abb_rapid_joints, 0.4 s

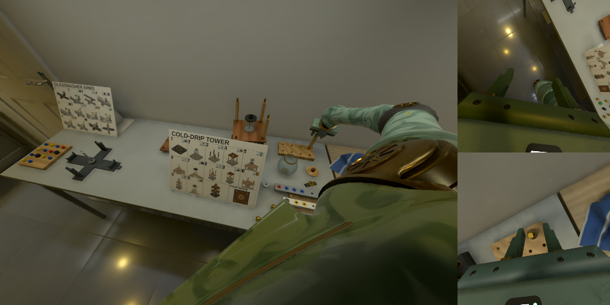R joints 22 80 -55 52 93 -39 53, 306 -797 133, 22 -41 -89, -89 -45 -1, 37. L joints 111 90 -73 129 143 -125 83, 335 394 501, 37 0 -93, -1 -100 0, 78. Torso joints 457. Base. Head -36 49. Camera 94 -46 692, 53 -39 -75, -59 -80 0
T_ROB_R: MoveAbsJ [22.3,79.7,-55.0,51.7,93.5,-38.6,52.5], vmax, fine, tool0;
T_ROB_R: g_MoveTo 36.7;
T_ROB_L: MoveAbsJ [111.3,90.0,-73.3,129.3,142.5,-124.9,83.0], vmax, fine, tool0;
T_ROB_L: g_MoveTo 77.6;
Set_torso [457.0];
Set_base [0.0,0.0,0.0];
Set_head [-36.4,48.8];

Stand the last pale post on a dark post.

T_ROB_R: MoveAbsJ [22.4,79.7,-55.0,51.8,93.5,-38.8,52.6], vmax, fine, tool0;
T_ROB_R: g_MoveTo 0.0;
Set_base [-0.1,-0.1,0.0];
